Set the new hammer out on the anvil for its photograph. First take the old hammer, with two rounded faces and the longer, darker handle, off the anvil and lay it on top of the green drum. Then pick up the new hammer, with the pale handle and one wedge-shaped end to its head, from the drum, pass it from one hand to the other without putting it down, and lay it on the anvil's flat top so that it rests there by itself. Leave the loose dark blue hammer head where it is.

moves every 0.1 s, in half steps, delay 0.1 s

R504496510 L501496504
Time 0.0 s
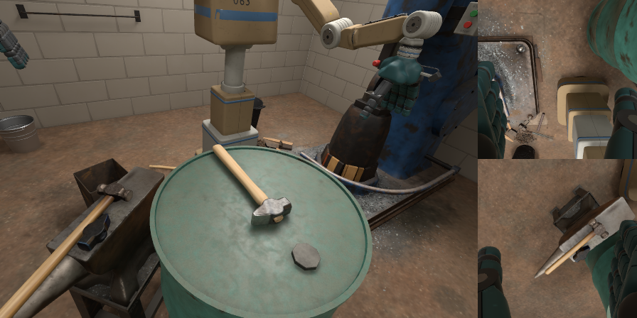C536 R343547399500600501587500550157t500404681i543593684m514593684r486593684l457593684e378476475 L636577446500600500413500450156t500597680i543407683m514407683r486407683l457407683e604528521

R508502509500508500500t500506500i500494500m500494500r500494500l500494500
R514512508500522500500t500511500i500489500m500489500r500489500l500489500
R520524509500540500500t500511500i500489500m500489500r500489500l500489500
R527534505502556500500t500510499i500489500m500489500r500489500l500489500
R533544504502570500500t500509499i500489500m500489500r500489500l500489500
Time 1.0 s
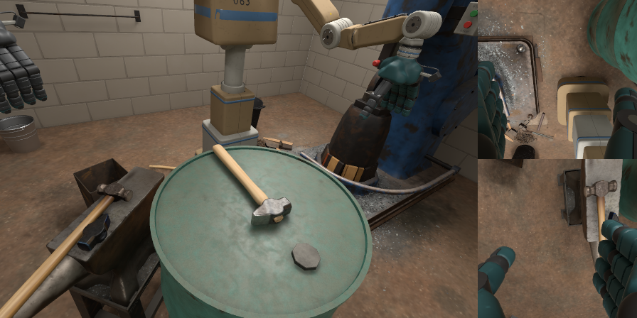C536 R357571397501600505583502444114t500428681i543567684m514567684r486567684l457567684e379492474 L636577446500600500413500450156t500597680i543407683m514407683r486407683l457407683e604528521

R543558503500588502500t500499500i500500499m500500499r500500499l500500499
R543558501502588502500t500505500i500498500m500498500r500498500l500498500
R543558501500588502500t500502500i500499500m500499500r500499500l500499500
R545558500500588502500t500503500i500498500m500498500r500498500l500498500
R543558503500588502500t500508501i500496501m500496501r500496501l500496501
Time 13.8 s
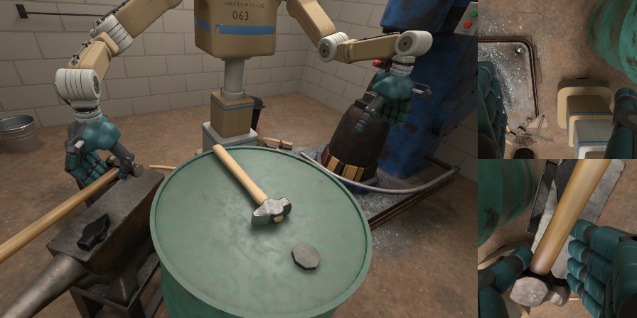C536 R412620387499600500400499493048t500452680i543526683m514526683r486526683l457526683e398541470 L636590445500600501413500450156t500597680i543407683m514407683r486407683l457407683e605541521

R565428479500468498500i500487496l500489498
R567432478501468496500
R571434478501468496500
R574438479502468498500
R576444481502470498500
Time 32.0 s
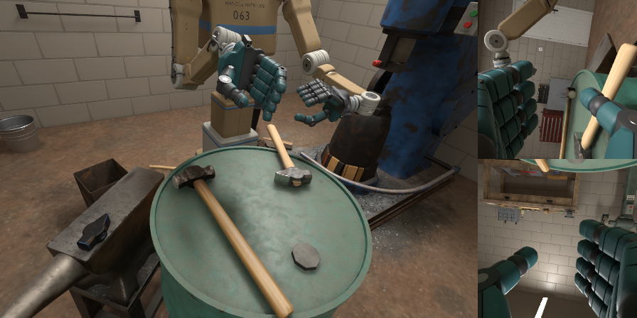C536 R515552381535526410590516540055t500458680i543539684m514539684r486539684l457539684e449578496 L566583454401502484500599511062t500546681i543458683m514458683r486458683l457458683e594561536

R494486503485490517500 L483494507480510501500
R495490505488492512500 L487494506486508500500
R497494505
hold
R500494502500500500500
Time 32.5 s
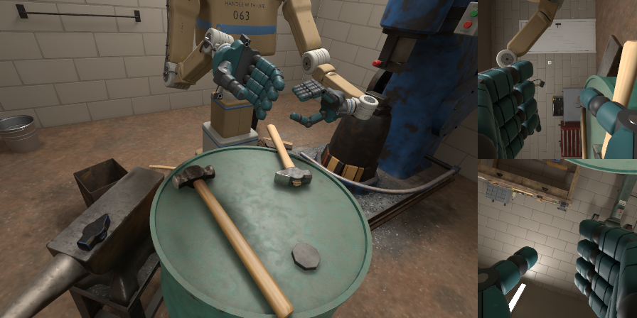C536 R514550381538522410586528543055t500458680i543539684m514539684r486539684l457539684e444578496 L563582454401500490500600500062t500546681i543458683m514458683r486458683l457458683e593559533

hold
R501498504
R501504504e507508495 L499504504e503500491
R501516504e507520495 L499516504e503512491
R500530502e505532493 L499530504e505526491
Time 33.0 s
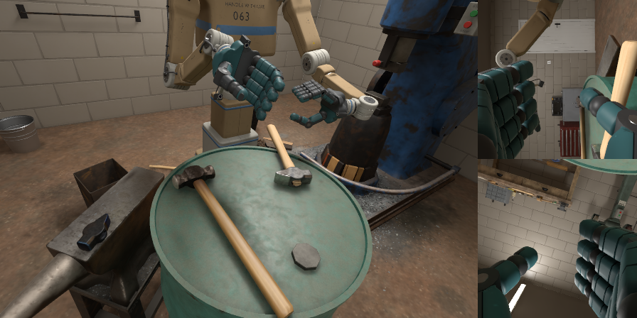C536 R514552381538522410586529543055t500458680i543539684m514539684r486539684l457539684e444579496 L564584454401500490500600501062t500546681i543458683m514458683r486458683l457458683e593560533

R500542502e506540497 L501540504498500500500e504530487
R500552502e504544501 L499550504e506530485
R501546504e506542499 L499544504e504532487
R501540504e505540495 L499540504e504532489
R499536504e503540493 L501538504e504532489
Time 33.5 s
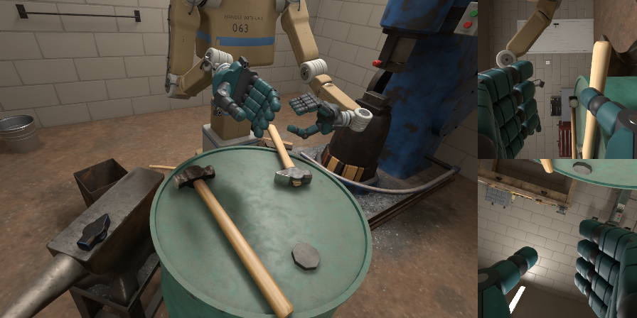C536 R514564381538522410586529543055t500458680i543539684m514539684r486539684l457539684e444589497 L563597454401500490500600500062t500546681i543458683m514458683r486458683l457458683e593570532

R498536502e503540491 L501536504e505534491
R500538502e505540491 L499536504e503536491
R500538502e505540493 L499536504e503536491
R501536504e505540493 L499536504e503536491
R501536504e505540493 L498536502e505534491
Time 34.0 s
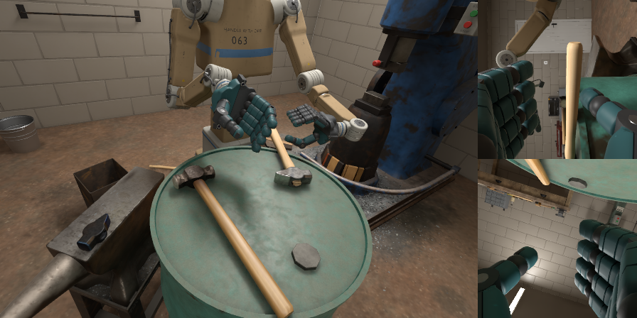C536 R514576381538522410586529543055t500458680i543539684m514539684r486539684l457539684e444601497 L564608455401500490500600500062t500546681i543458683m514458683r486458683l457458683e593582532

R500534502e504540489 L501534504e503536493
R500522502e503536483 L501522504e504540497
R500506502e504520485 Le503520495
hold
hold
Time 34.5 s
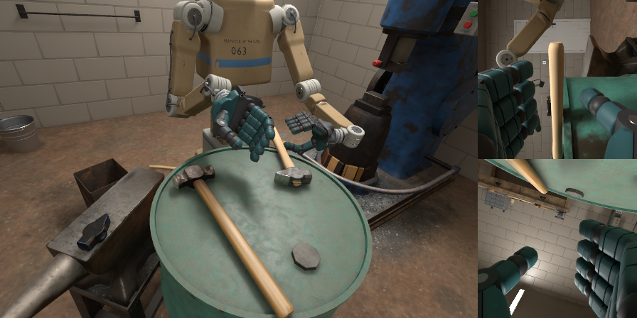C536 R514582381538522410586529543055t500458680i543539684m514539684r486539684l457539684e444610495 L564615454401500490500600500062t500546681i543458683m514458683r486458683l457458683e594593533

hold
L498498502
L498498502t500498500i500502500m500502500r500502500l500502500
L492498503t500497499i500501500m500501500r500501500l500501500
L484496503t500499500
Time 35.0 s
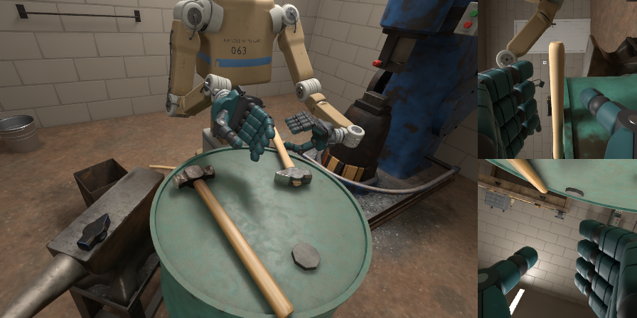C536 R514583381538522410586528543055t500458680i543539684m514539684r486539684l457539684e444610495 L563615454401500490500600500061t500546681i543458683m514458683r486458683l457458683e593593533

L476494500502500500500t500498499i500501500m500501500r500501500l500501500
L467492499t500492499i500504500m500504500r500504500l500504500
L461494499t500496500
L459496499502498500500t500494500i500502500m500502500r500502500l500502500
R501496504 L465496500t500500501i500501500m500501500r500501500l500501500
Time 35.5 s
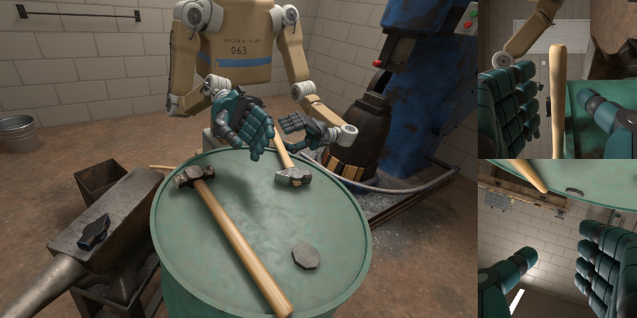C536 R514583381538522410586529543055t500458680i543539684m514539684r486539684l457539684e444610495 L554614453401501489500600501053t500540680i543462683m514462683r486462683l457462683e587597535

L472496501t500496500i500505500m500505500r500505500l500505500
L478496502t500496500
L484496501i500505500m500505500r500505500l500505500
L492498501t500494499i500502500m500502500r500502500l500502500
L496498503t500499500
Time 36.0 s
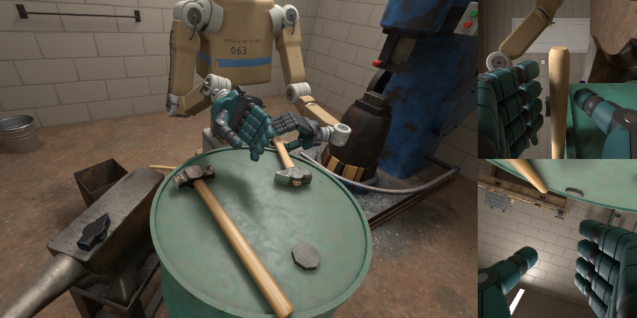C536 R514583381538522410586528543055t500458680i543539684m514539684r486539684l457539684e444610496 L549614453401501489500600502044t500536680i543467683m514467683r486467683l457467683e583599536

Lt500497500i500501500m500501500r500501500l500501500
Lt500499500
Lt500494500i500507500m500507500r500507500l500507500
Lt500489500i500512500m500512500r500512500l500512500
Lt500489500i500512500m500512500r500512500l500512500
Lt500489500i500510500m500510500r500510500l500510500
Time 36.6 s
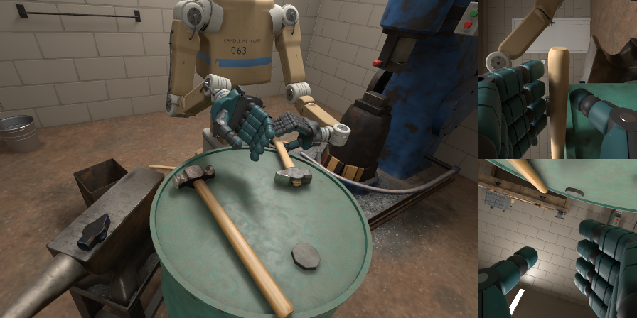C536 R514583381538522410586528543055t500458680i543539684m514539684r486539684l457539684e444610496 L548614453401501489500600502029t500530680i543475683m514475683r486475683l457475683e583599536

L501496504t500496499i500501500m500501500r500501500l500501500
Lt500488495i500504498m500504498r500503498l500504498
Lt500478490i500507496m500507496r500507496l500507496
Lt500476489i500510496m500510496r500510496l500510496
Lt500476490i500511496m500511496r500511496l500511496
hold
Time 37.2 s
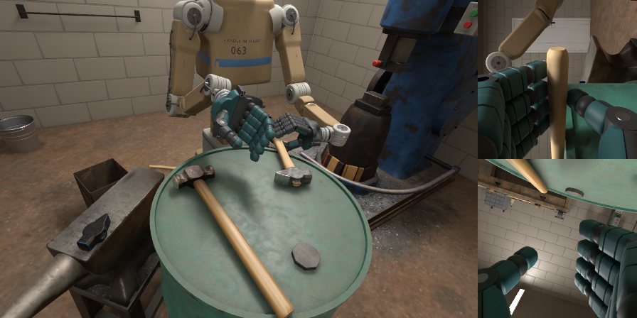C536 R514583381538522410586528543055t500458680i543539684m514539684r486539684l457539684e444610496 L548614453401500489500600502020t500524679i543479683m514479683r486479683l457479683e583599536

hold
hold
hold
L501494506
L501492508
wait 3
L497482505504498501500
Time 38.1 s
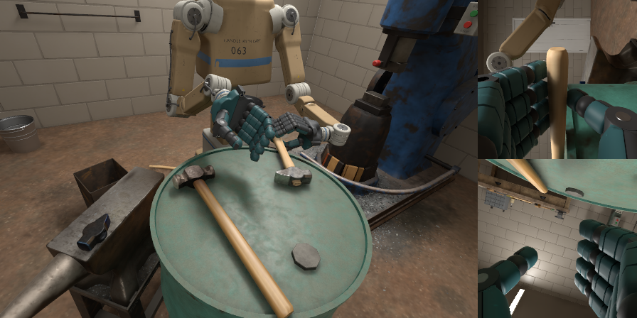C536 R514583381538522410586528543055t500458680i543539684m514539684r486539684l457539684e444610496 L549614453401500489500600502020t500524679i543479683m514479683r486479683l457479683e583599536

L490466504511498502500
L483448507519494503500
L479434508523492504500
L473422511527490505500
L469414509532488509500
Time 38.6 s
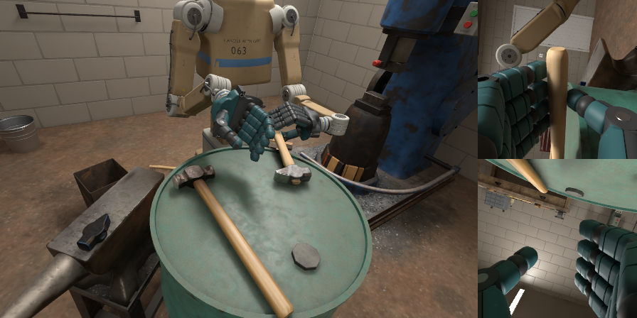C536 R514583381538522410586528543055t500458680i543539684m514539684r486539684l457539684e444610496 L545602453401501484498598518020t500524679i543479683m514479683r486479683l457479683e579603541

L471412507534486510500
L476414500532488511500
L482416489532490511500
L486418476533490513500
L493422461533490513500
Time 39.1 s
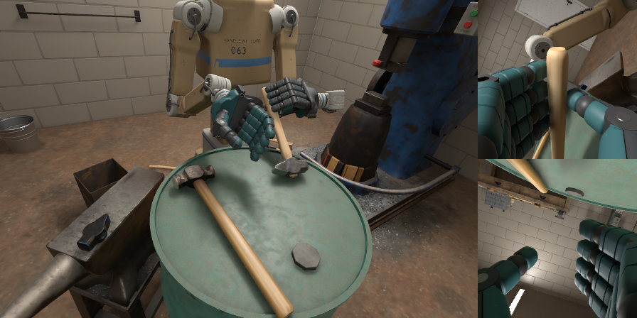C536 R514583381538522410586528543055t500458680i543539684m514539684r486539684l457539684e444610496 L538580452404501472487587548020t500524679i543479683m514479683r486479683l457479683e572605544

L499424449533490513500
L506428440533490515500
L511432435533490515500
L517438432533492515500
L520442430533492515500
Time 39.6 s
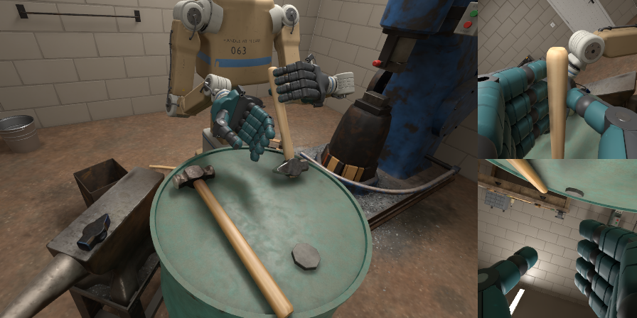C536 R514583381538522410586528543055t500458680i543539684m514539684r486539684l457539684e444610496 L540560433407501464472561574020t500524679i543479683m514479683r486479683l457479683e578595528

L526448425533492515500
L529454422533492515500
L533460421533492515500
L537466421531494515500
L539474422531494515500
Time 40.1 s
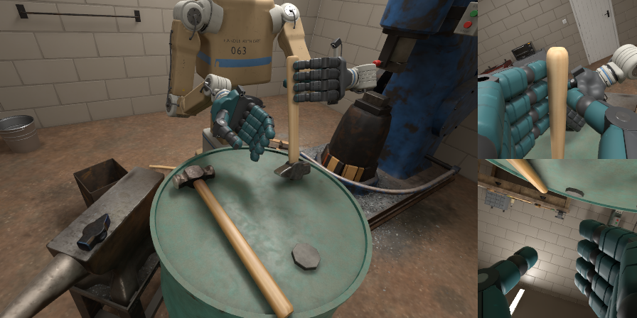C536 R514583381538522410586528543055t500458680i543539684m514539684r486539684l457539684e444611496 L546550413408501461463533587020t500524679i543479683m514479683r486479683l457479683e586582516

L536480427529494515500
L532486438524494512500
R501494506 L526490451520496509500
R509490515499496496500 L519492466513496506500
R521486527501494492500 L515494479509496503500
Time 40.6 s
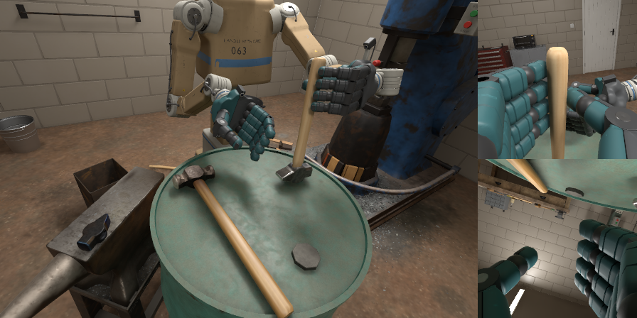C536 R514582382538522410586528543055t500458680i543539684m514539684r486539684l457539684e444611496 L554547395408500460460507591020t500524679i543479683m514479683r486479683l457479683e592559503

R529478538500490490500 L509490492
R536470545500488486500 L504486501500498500500
R540466544499488484500 L501480504498496500500
R542462542499486482500 L499472504
R543456537499486480500 L498464500498492500500
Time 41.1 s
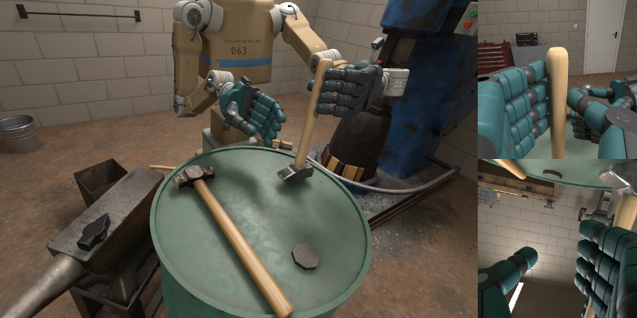C536 R523576391549516414584518551055t500458680i543539684m514539684r486539684l457539684e450613502 L556546392409500458458503591020t500524679i543479683m514479683r486479683l457479683e592553500

R544456531497486480500 L497462492500488500500
R547456524497486482500 L496466487502484502500
R545458517499488484500 L499462480503480504500
R539462514498490486500 L501466480501480504500
R530470511498492488500 L499470484500482502500
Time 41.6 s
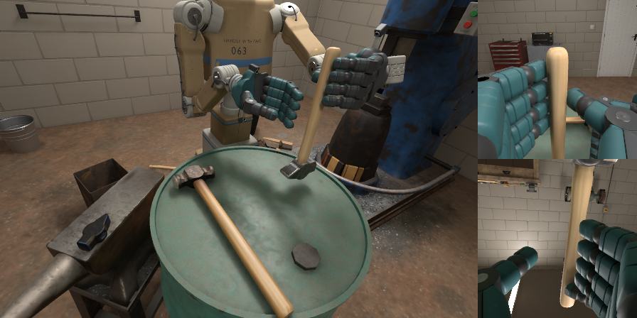C536 R536565397560505420580504560055t500458680i543539684m514539684r486539684l457539684e459613504 L556538386416501446446500584020t500524679i543479683m514479683r486479683l457479683e591557501

R522478510499494492500 L498480490500486502500
R516482509499494494500 L497484496500492502500
R509488507 L498490502500496502500
hold
hold
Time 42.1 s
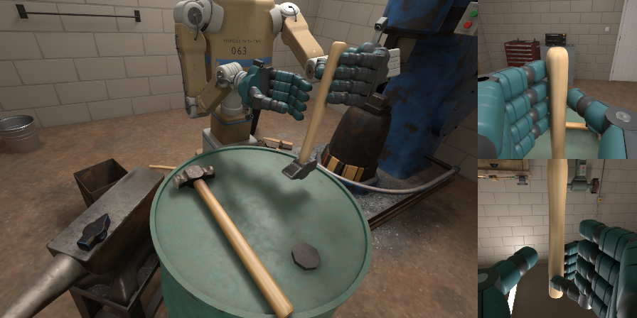C536 R540561398564501423577500564055t500458680i543539684m514539684r486539684l457539684e463612503 L556536383421500439439499579020t500524679i543479683m514479683r486479683l457479683e590560502

L501490506
hold
hold
hold
R501498504
hold
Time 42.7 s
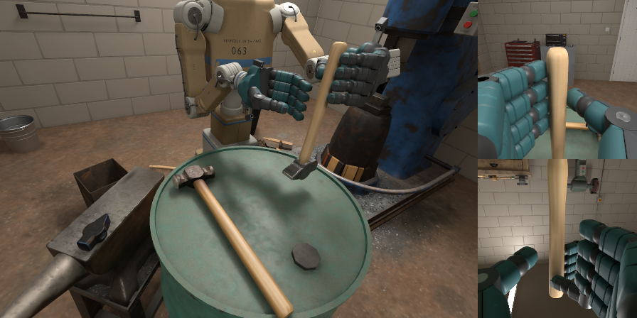C536 R540561398564501423577500564055t500458680i543539684m514539684r486539684l457539684e463612503 L556536383421500439439499579020t500524679i543479683m514479683r486479683l457479683e590560502

hold
hold
R508496497
R514496487i500499500m500499500r500499500l500499500 Lt500478491i500511496m500512496r500512496l500512496
R521496478t500503500i500498500m500498500r500498500l500498500
R526496473t500502500i500497500m500497500r500497500l500497500 L499492506
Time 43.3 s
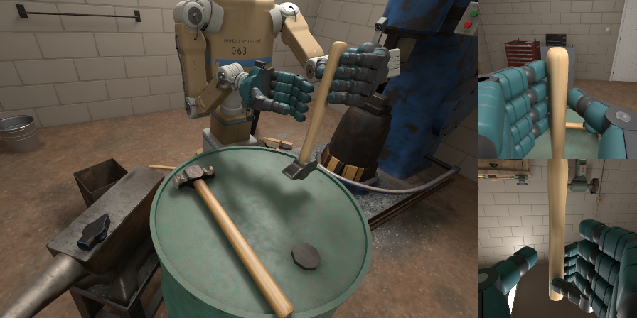C536 R542561397564501423577500564055t500458680i543539684m514539684r486539684l457539684e463612501 L556536383421500439439499579020t500524679i543479683m514479683r486479683l457479683e590560502

R529494469t500503500i500498500m500498500r500498500l500498500
R531494466t500508498i500496499m500496499r500496499l500496499
R528496471t500501500i500499500m500499500r500499500l500499500
R523496480t500505499i500497499m500497499r500497499l500497499
R516494487t500501501i500498500m500498500r500498500l500498500
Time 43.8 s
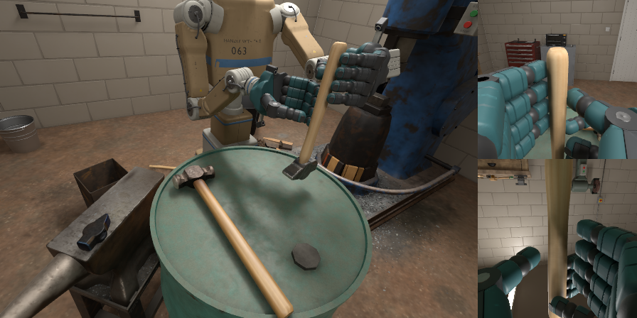C536 R549561387564501423577500564047t500463680i543535683m514535683r486535683l457535683e467609492 L556536383421500438438499579020t500524679i543479683m514479683r486479683l457479683e590560502

R511494492t500503500
R506498497t500509499i500496500m500496500r500496500l500496500
R502496502t500501500i500500501m500500501r500500501l500500501
Rt500499500
Rt500501501i500498500m500498500r500498500l500498500
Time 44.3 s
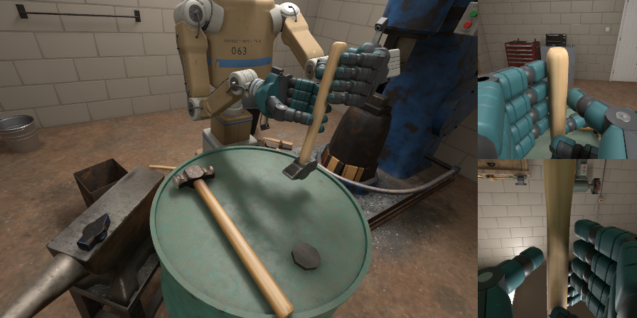C536 R552561384564501423577500564040t500467680i543533684m514533684r486533684l457533684e469608489 L556536383421500438438499579020t500524679i543479683m514479683r486479683l457479683e590560502

Rt500507501i500492500m500492500r500492500l500492500
Rt500511501i500487500m500487500r500487500l500487500
Rt500512500i500488500m500488500r500488500l500488500
Rt500502499i500500499m500500499r500500499l500500499
Rt500510496i500498498m500498498r500498498l500498498
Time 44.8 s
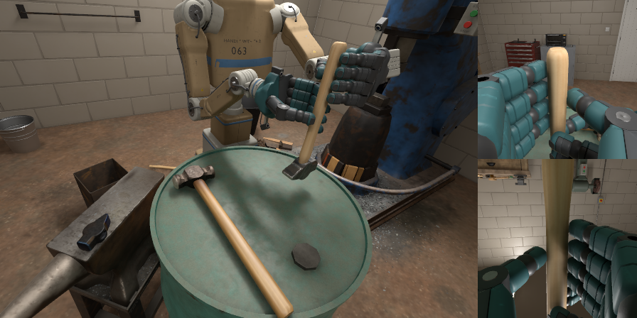C536 R552561384564501423577500564028t500472681i543525684m514525684r486525684l457525684e469608489 L556536383421500438439499579020t500524679i543479683m514479683r486479683l457479683e590560502

R501496504500500498500t500520491i500494496m500494496r500494496l500494496
R501496504t500524489i500490496m500490496r500490496l500490496
hold
Rt500523491i500488497m500488497r500488497l500488497
hold
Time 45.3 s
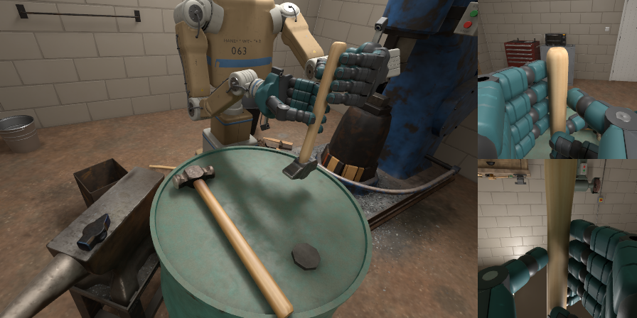C536 R552561384564501423577501564026t500474679i543526683m514526683r486526683l457526683e469608489 L556536383421501439439498579020t500524679i543479683m514479683r486479683l457479683e590560502

hold
L499494506t500489496i500506498m500506498r500506498l500506498
Lt500501500i500501500m500501500r500501500l500501500
Li500499500m500499500r500499500l500499500
Lt500501500i500498500m500498500r500498500l500498500
L501500508t500501500i500497500m500497500r500497500l500497500
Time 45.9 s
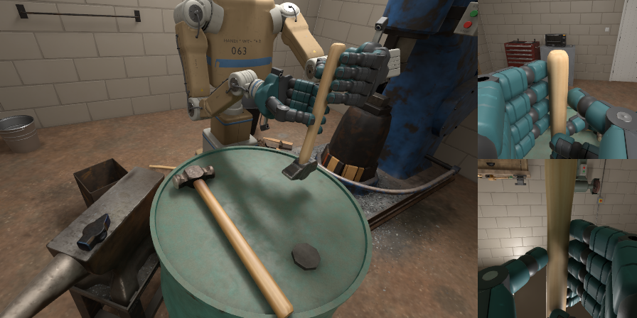C536 R552562384564502423577500564025t500474679i543525683m514525683r486525683l457525683e468608490 L556535383421500439439499579024t500527679i543477683m514477683r486477683l457477683e590560502

Lt500502500i500497500m500497500r500497500l500497500
Lt500510500i500490500m500491500r500491500l500491500
Lt500514500i500488500m500488500r500488500l500488500
L499498506t500512501i500489500
hold
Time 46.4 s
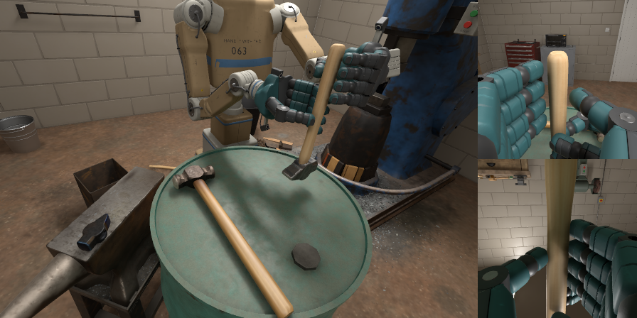C536 R552562384564501423577500564025t500474679i543525683m514525683r486525683l457525683e469608490 L556536383421500439439499579042t500535680i543467683m514467683r486467683l457467683e590560502

Lm500497500r500497500l500497500
hold
hold
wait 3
L497496509
hold
